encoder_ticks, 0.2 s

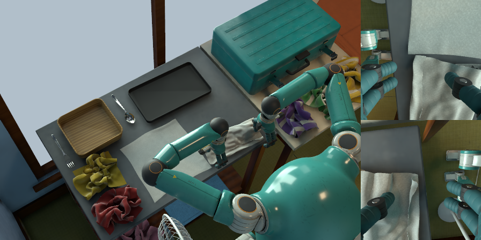R joints 109 61 -70 130 94 -91 -85, 373 -110 827, -3 -3 -100, -100 2 3, 67, tips 0 -44 145, 12 42 148, -12 39 147. L joints 110 63 -73 126 -87 87 87, 403 116 821, -1 0 -100, 100 -1 -1, 62, tips 0 40 145, 12 -39 146, -12 -39 147. Torso joints 352. Base. Camera -211 707 2466, 43 -29 -85, -53 -85 2
3284,2743,1253,3531,3120,1011,1081,67,0,-44,145,12,42,148,-12,39,147,3298,2768,1216,3482,1060,3041,3038,62,0,40,145,12,-39,146,-12,-39,147,352,0,0,2048

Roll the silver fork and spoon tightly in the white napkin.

3306,2752,1254,3525,3143,1010,1072,64,0,-42,145,12,41,147,-12,39,146,3314,2772,1228,3476,1082,3053,3032,63,0,40,145,12,-40,146,-12,-40,147,351,0,0,2048
